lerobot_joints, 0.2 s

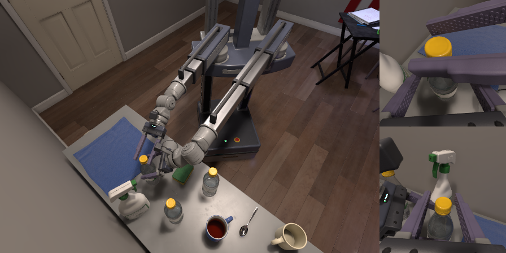R joints 33 62 62 23 -19 155, 698 -551 221, 87 -40 -29, -42 -91 0, 46. L joints -38 228 236 49 -69 108, 693 -552 144, -15 -77 -62, -98 19 0, 80. Torso joints 602. Camera 1027 -389 868, -58 3 -81, 8 100 -2
{"right_j1.pos": 32.7, "right_j2.pos": 62.2, "right_j3.pos": 62.2, "right_j4.pos": 23.4, "right_j5.pos": -18.7, "right_j6.pos": 155.4, "right_grip.pos": 57, "left_j1.pos": -38.3, "left_j2.pos": 227.6, "left_j3.pos": 236.4, "left_j4.pos": 48.7, "left_j5.pos": -68.7, "left_j6.pos": 107.7, "left_grip.pos": 100, "t1.pos": 602.3}

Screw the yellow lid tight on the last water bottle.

{"right_j1.pos": 34.4, "right_j2.pos": 58.0, "right_j3.pos": 58.0, "right_j4.pos": 50.4, "right_j5.pos": -17.2, "right_j6.pos": 128.5, "right_grip.pos": 57, "left_j1.pos": -37.4, "left_j2.pos": 224.1, "left_j3.pos": 232.9, "left_j4.pos": 57.0, "left_j5.pos": -67.4, "left_j6.pos": 104.2, "left_grip.pos": 100, "t1.pos": 600.9}
